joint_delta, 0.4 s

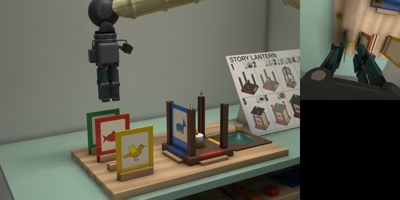R joints 120 3 56 65 -47 -78 -11, 865 120 201, -1 0 -100, -86 52 1, 30. Torso joints 499. Camera 73 886 430, 62 -75 -22, -77 -64 -3

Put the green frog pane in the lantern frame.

R468484509458480496405500
